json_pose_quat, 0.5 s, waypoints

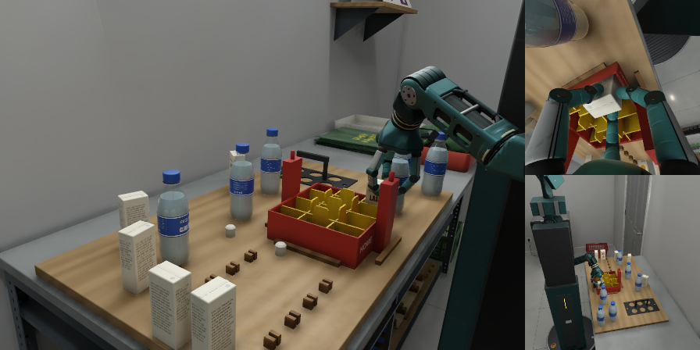R -78 -277 126, 0 -9 -100, 89 46 -4, 25, tips 0 -24 151, 12 7 150, -22 12 152. Base. Camera 777 -68 434, -80 -50 -32, -54 84 3
{"arm": {"position": [-0.078, -0.277, 0.126], "rotation": [0.024, 0.517, 0.855, -0.039], "gripper": 0.025, "thumb": [0.000, -0.024, 0.151], "index": [0.012, 0.007, 0.150], "middle": [-0.022, 0.012, 0.152]}, "base": [0.000, 0.000, 0.000]}

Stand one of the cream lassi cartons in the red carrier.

{"arm": {"position": [-0.078, -0.277, 0.123], "rotation": [0.024, 0.517, 0.855, -0.041], "gripper": 0.011, "thumb": [-0.001, -0.013, 0.146], "index": [0.009, 0.006, 0.149], "middle": [-0.010, 0.001, 0.143]}}
